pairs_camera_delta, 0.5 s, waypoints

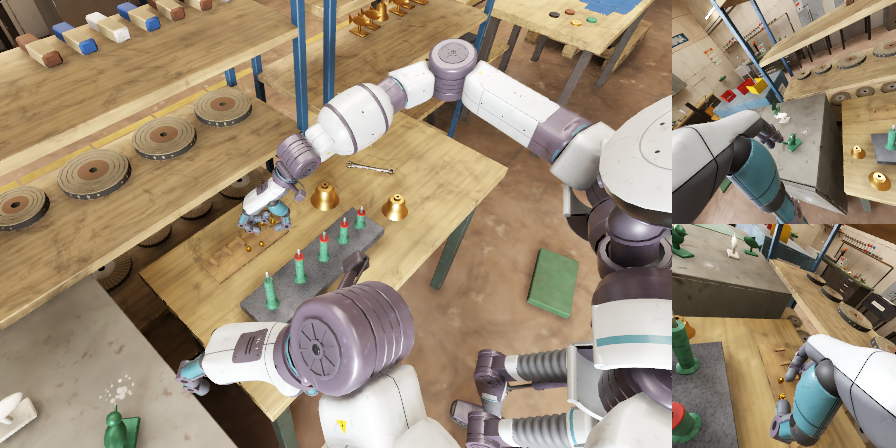R -186 18 1125, 8 69 72, -100 9 2, 19, tips 24 30 133, 25 86 135, 9 54 93. L -105 207 545, -3 63 78, 99 10 -4, 119, tips 21 14 152, 30 -130 154, 6 -130 154. Base. Camera 992, 3 -64 -77

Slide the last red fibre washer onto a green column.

R: position x=-70 y=-14 z=+103 rotation rx=-3.1 ry=+2.9 rz=-1.0 grip=+1 thumb thumb_x=+0 thumb_y=+0 thumb_z=+0 index index_x=+0 index_y=+0 index_z=+0 middle middle_x=+0 middle_y=+0 middle_z=+0 | L: position x=+0 y=+0 z=+0 rotation rx=+0.0 ry=+0.0 rz=+0.0 | base forward=+0 left=+0 turn_left=+0.0
